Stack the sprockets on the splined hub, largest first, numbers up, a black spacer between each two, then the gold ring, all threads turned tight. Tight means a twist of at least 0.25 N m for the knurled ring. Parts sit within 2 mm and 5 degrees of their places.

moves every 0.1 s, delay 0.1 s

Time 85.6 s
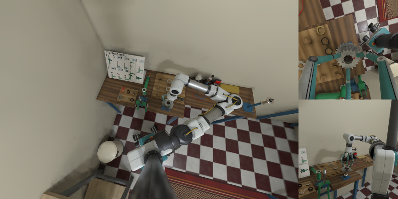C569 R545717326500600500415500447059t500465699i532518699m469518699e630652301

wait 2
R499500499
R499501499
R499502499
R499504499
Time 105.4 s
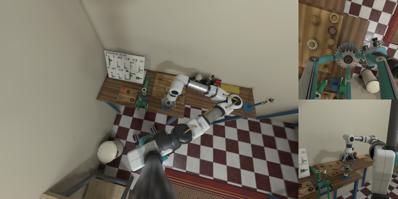C569 R545719326500600500453500412052t500468699i529516699m473516699e630652300

R499505499
R499505499
R499505499
R499505499
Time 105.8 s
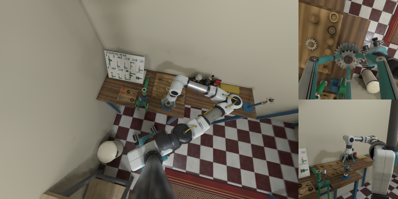C569 R545721326500600500453500412052t500468699i529516699m473516699e630652300

R499504498
hold
hold
hold
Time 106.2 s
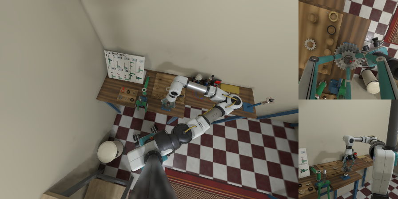C569 R545722326500600500453500412052t500468699i529516699m473516699e630652300

R499498499
Rt500503499i495497499m505497499
R499497499t500496500i501501500m498501500
Rt500492501i506504501m493504501
Rt500491501i507504501m492505501
Rt500495500i505503500
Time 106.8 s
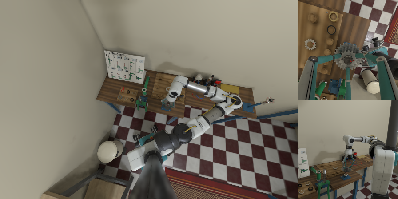C569 R545722326500600500453500412057t500464699i530517699m470517699e630652300

Rm498501500
hold
hold
R502491501t500505500i495497500m505497500
R506484503t500511500i490495500m510494500
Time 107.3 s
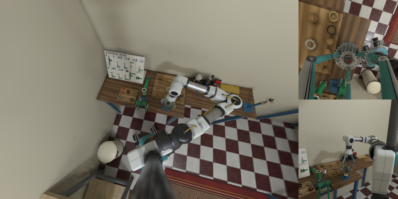C569 R545722326500600500453500412068t500460699i535520699m465520699e630652300

R514480509500498500500t500503500i496498500m504498500
R522481515500496500500t500504499i494497499m506497499
R531485523500494500500t500504500i497498500m503498500
R538491529500494500500t500504500i497498500m504497500
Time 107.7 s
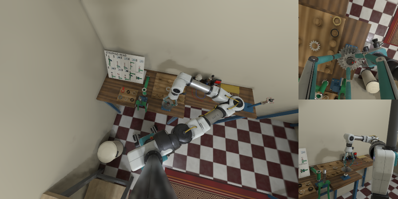C569 R550717329500600500455500411050t500467699i527516699m473516699e631652298

R543497533500493500500t500503500i496497500m505497500
R545504534501493500500t500500501i500499500m501500500e512503474
R542516532501493499500m499501500e510504477
R538527528501493499500e507504482
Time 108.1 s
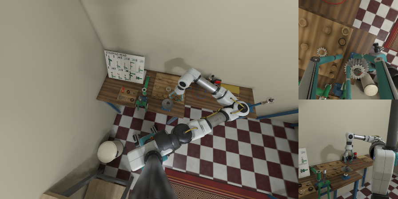C569 R563716339499600499461499408043t500471700i524513699m477513699e635651290

R530539522501493499500e505502487
R522547516501493499500t500501499m499500500e504502491
R514551510501493500500e501503497
R508551505501493500500
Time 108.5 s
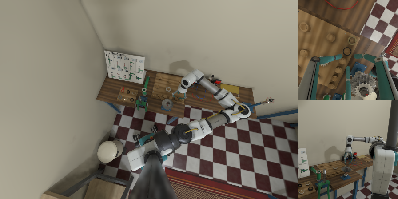C569 R572728346500600500468500405045t500471699i525514699m475514699e636652286

R504545502501493500500
R502536500501493500500
R501526499
R500517499
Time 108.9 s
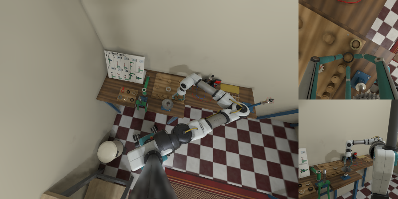C569 R573742348500600500476500403045t500471699i525514699m475514699e636653286

R499511499
R499506499
hold
hold
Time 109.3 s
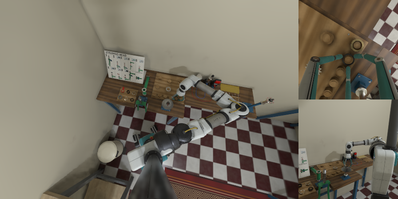C569 R573746348500600500477500403045t500471699i525514699m475514699e636653287

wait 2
Rt500504500i496499500m504498500
hold
Rt500504500i496498500m504498500
Rt500499500i501500500m500501500
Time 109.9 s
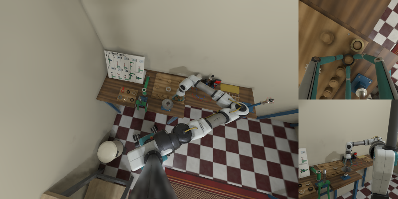C569 R573747348500600500477500403039t500474699i523513699m477513699e636653287

Rt500503499i496497499m505497498
hold
Rm505497499
Rt500502500i497498500
hold
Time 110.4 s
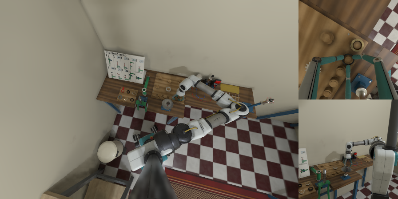C569 R573746348500600500477500403033t500477698i520511698m481511698e636653287

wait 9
R500498499
R500496499
R499492499
R499487499
R499480498
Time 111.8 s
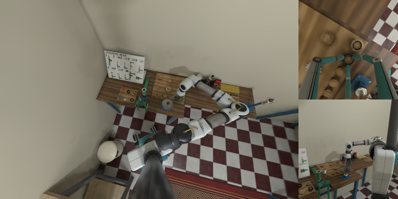C569 R573746348500600500477500403032t500478699i520511699m481511699e636653287

R499472498
R498462498
R496452497
R492444493
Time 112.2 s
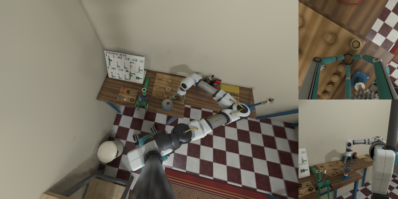C569 R573739348500600501477500403032t500478699i520511699m481511699e636652285

R487440489
R477442481
R468450474
R458464466
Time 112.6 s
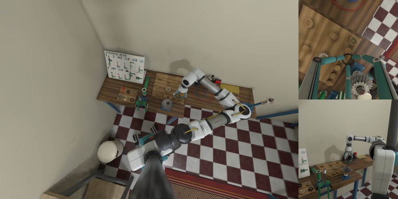C569 R570722345500600501477501403032t500478699i520511699m481511699e636652285

R453478461
R453489461
R456495464
R464500470
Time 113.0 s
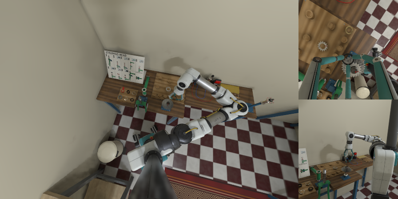C569 R557713335500600501477501403032t500478699i520511699m481511699e634651292

R471503476
R479506483
R486508488
R492508492
